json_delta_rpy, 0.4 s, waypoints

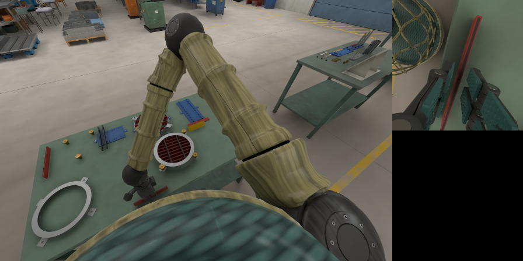R 420 79 38, -1 0 -100, 100 9 -1, 22. Base. Camera 121 -31 777, 60 -27 -76, -41 -91 0

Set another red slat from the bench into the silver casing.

{"arm": {"position": {"x": -0.4, "y": 0.1, "z": -2.2}, "rotation": {"roll": 0.0, "pitch": -0.1, "yaw": 0.0}, "grip": 0.00}, "base": {"forward": 0.1, "left": 0.0, "turn_left": 0.0}}
